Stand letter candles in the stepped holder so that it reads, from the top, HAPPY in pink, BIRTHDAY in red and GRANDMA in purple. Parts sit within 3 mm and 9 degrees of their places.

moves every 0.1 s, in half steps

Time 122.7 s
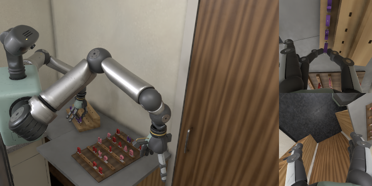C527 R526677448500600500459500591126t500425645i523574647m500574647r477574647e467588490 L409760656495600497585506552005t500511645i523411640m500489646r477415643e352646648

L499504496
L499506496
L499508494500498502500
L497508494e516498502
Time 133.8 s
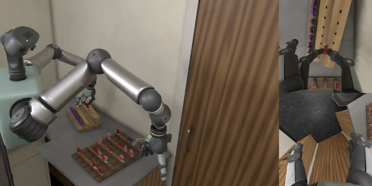C527 R526677448500600500459500591126t500425645i523574647m500574647r477574647e466589490 L417744681484598513581506559005t500512644i523421644m500490646r477411640e369636648

L429502580502504500500e468516503
L433506575502504500500e476518502
L435504575502504500500e484516498
L436506573500506500500e496520503
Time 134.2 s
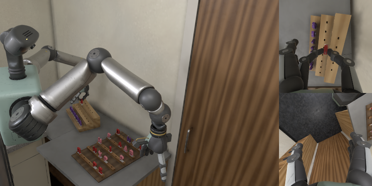C527 R526677448500600500459500591126t500425645i523574647m500574647r477574647e467588490 L402746699484598514582506556005t500512644i523421644m500490646r477411640e362640649

L441508566e504524501
L450510554502502500500e510520500
L458514545502502500500
L471516533
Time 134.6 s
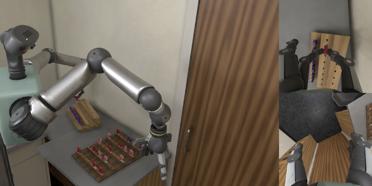C527 R526677448500600500459500591126t500425645i523574647m500574647r477574647e467588490 L391748713485598514584506554005t500512644i523421644m500490646r477411640e363644649

L481518519502502500500
L489514506
hold
hold
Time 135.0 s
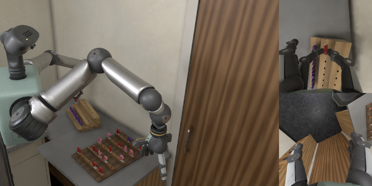C527 R527677448500600500459500591126t500425645i523574647m500574647r477574647e467588490 L388752716485598515584505553005t500512644i523421644m500490646r477411640e365646648

hold
hold
hold
L501496494
hold
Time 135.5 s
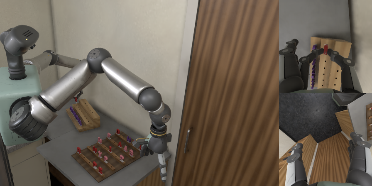C527 R527677448500600500459500591126t500425645i523574647m500574647r477574647e467588490 L388752716485598515584505553005t500512644i523421644m500490646r477411640e364646648

hold
hold
L499498496
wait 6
L500498498
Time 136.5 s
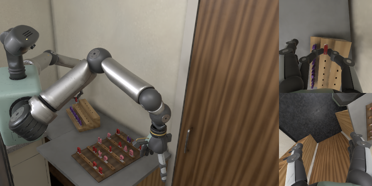C527 R526677448500600500459500591126t500425645i523574647m500574647r477574647e467588490 L389752715485598515584505553005t500512644i523421644m500490646r477411640e365646648

L500502498498502502500
L502506500
L504508499500502502500
L502508498
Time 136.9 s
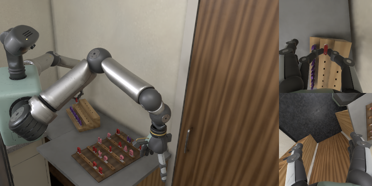C527 R527677448500600500459500591126t500425645i523574647m500574647r477574647e467588490 L389754716483598514585507552005t500512644i523421644m500490646r477411640e368648648

L500506498
L498504498
L497504496
L497504494
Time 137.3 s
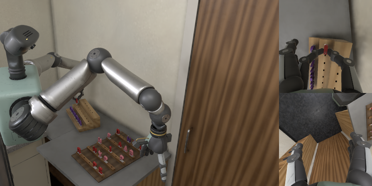C527 R526677448500600500459500591126t500425645i523574647m500574647r477574647e467588490 L389756716483598514585507552005t500512644i523421644m500490646r477411640e369649648

L499502496
L499502496
L499504496
L497506496
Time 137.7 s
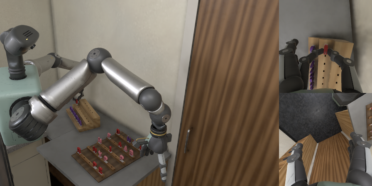C527 R527677448500600500459500591126t500425645i523574647m500574647r477574647e467588490 L389757716483598514585507552005t500512644i523421644m500490646r477411640e370650647

L497506496
L497506496
L499506496
L499504496
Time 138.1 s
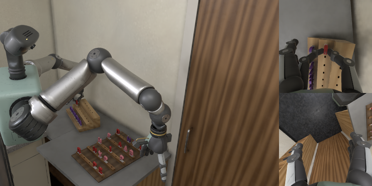C527 R526677448500600500459500591126t500425645i523574647m500574647r477574647e467588490 L389759716483598514585507552005t500512644i523421644m500490646r477411640e371652647

hold
L497498496
hold
hold
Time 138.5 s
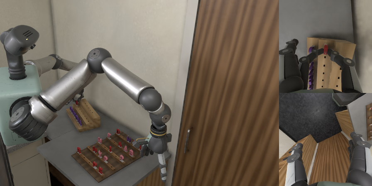C527 R527677448500600500459500591126t500425645i523574647m500574647r477574647e467588490 L389760716483598514585507552005t500512644i523421644m500490646r477411640e371652647

hold
Lt500496498m500507497
Lt500499500m500501500
Lt500501500m500499500
hold
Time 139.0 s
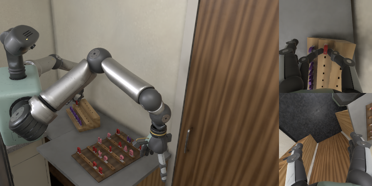C527 R527677448500600500459500591126t500425645i523574647m500574647r477574647e467588490 L389760716483598514585507552008t500514645i523421644m500488647r477411640e371652647

Lt500501500m500499500
L499498496t500502500
Lt500504500m500496500
hold
Li500493497r500496497
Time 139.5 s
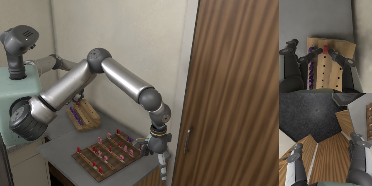C527 R527677448500600500459500591126t500425645i523574647m500574647r477574647e467588490 L389760716483598514585507552014t500517645i523421644m500485647r477411640e371652647

Li500487493r500491493
L499488494t500501500i500486492m500499500
L501474494t500501500i500487491r500493495
L505464483i500488491r500489491
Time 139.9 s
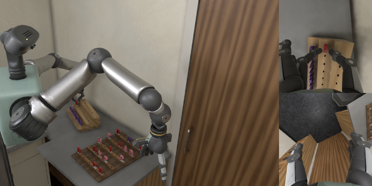C527 R527677448500600500459500591126t500425645i523574647m500574647r477574647e467588490 L390757716483598515585507552017t500518645i523406636m500484647r477406636e370651647

L517464465498498500500i500491493
L530468445498496498500i500494495
L543476427498496498500
L550484415496496499500r500499499
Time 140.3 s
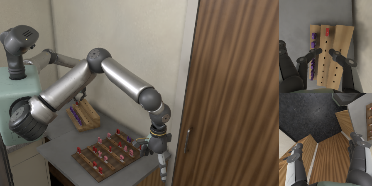C527 R526677448500600500459500591126t500425645i523574647m500574647r477574647e467588490 L398751703484598513584507554017t500518645i523398630m500483647r477397629e363644649

L555492411495496497500i500499499
L556496406495496497500
L556500406496496499500
L554502407496496499500
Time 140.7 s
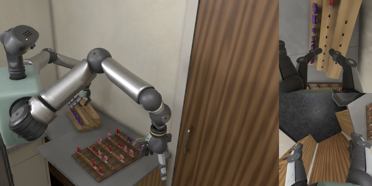C527 R526677448500600500459500591126t500425645i523574647m500574647r477574647e467588490 L410751683485598509582507556017t500518645i523398629m500483647r477397629e362643649

L555504409497496496500
L556504406495494497500
L553504409495494497500
L556504406495496497500
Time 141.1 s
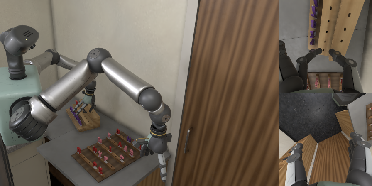C527 R527677448500600500459500591126t500425645i523574647m500574647r477574647e467588490 L422752663487599506580506560017t500518645i523398629m500483647r477397629e368645648

L556504406495496497500
L557504408497496496500
L555504409497496496500e557506489
L556504406495496497500
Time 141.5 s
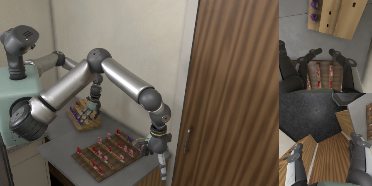C527 R527677448500600500459500591126t500425645i523574647m500574647r477574647e467588490 L435754643489599504578506562017t500518645i523398629m500483647r477397629e378646647

L557504408495494497500
L556504406
L555504409497496496500
L555504409497496496500
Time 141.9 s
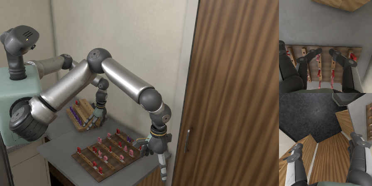C527 R527677448500600500459500591126t500425645i523574647m500574647r477574647e466588490 L448755623491600501576506565017t500518645i523398629m500483647r477397629e390649642

L554506407495496497500
L557506408495494497500e569512463
L555506409497494496500
L551506413497496496500
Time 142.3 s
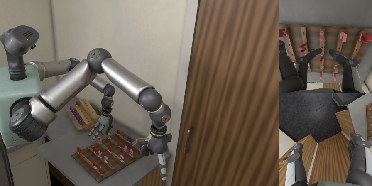C527 R527677447500600500459500591126t500425645i523574647m500574647r477574647e466588490 L461757602493600498574506567017t500518645i523398629m500483647r477397629e405653635

L544508420497498496500
L540508433497496496500
L534508444
L524512458498498498500
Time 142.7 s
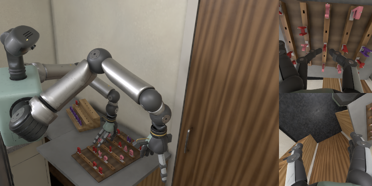C527 R527677447500600500459500591126t500425645i523574647m500574647r477574647e466588490 L469759588495600496572506569017t500518645i523398629m500483647r477397629e415656626

L516514471
L507510483
L501504494500500498500
hold
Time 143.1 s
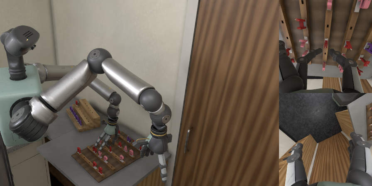C527 R527677447500600500459500591126t500425645i523574647m500574647r477574647e466588490 L471761585496600496572506569017t500518645i523398629m500483647r477397629e418658623

L496498501
hold
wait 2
L496500503
hold
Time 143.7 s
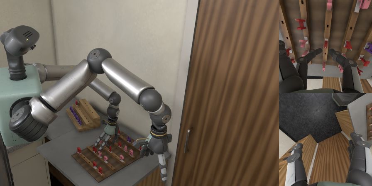C527 R527677447500600500459500591126t500425645i523574647m500574647r477574647e466588490 L471761586496600496572506569017t500518645i523398629m500483647r477397629e417658624

hold
hold
hold
L498498500
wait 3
L496504501
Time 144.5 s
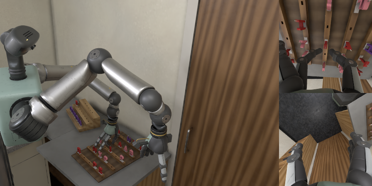C527 R527677447500600500459500591126t500425645i523574647m500574647r477574647e466588490 L471761586496600496572506569017t500518645i523398629m500483647r477397629e417658624

L496512499
L496520499500498500500
L496522499
L498520500
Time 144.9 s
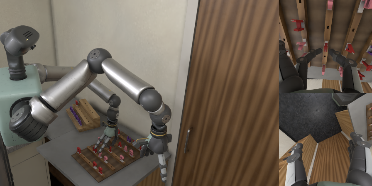C527 R527677447500600500459500591126t500425645i523574647m500574647r477574647e466588490 L471766586496600496571506570017t500518645i523398629m500483647r477397629e417661623

L498516500
L496512499
L496508499
hold
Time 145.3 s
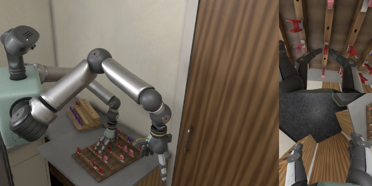C527 R527677447500600500459500591126t500425645i523574647m500574647r477574647e466588490 L470769586496600496571506570017t500518645i523398629m500483647r477397629e417662622

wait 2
Lt500497500m500504500
Lt500495500m500505500
Lm500505500
Lt500495500m500505500
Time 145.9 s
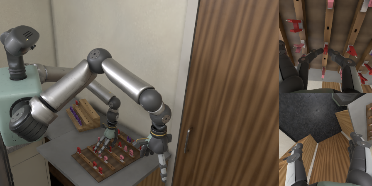C527 R527677447500600500459500591126t500425645i523574647m500574647r477574647e466588490 L470769586496600496571506570009t500515645i523398629m500488647r477397629e417662622

Lt500495500m500505500
Lt500499500m500501500
Lt500497498i500501502m500507497r500501501
Lt500494497i500504504m500512494r500504503
Lt500491496i500506505m500515493r500507506
